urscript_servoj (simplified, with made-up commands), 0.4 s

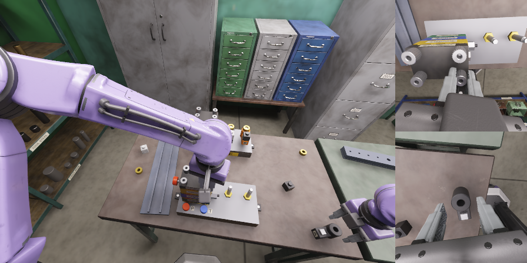R joints 117 122 53 133 -74 -110 -50, 288 -441 76, 0 0 -100, -98 -20 0, 54. L joints 136 12 59 118 -34 -68 84, 344 -7 196, 0 0 -100, -28 -96 0, 19. Torso joints 795. Base. Camera 128 5 669, 67 5 -74, 8 -100 0
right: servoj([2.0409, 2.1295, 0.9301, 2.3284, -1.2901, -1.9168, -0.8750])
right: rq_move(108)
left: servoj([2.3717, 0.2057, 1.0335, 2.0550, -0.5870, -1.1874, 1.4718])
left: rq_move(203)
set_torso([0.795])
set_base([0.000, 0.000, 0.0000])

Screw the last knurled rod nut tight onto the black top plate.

right: servoj([2.0461, 2.1224, 0.8873, 2.3183, -1.3347, -1.8773, -0.8873])
left: servoj([2.3703, 0.2091, 1.0334, 2.0564, -0.5881, -1.1902, 1.4646])
left: rq_move(255)
set_base([0.000, 0.000, 0.0003])
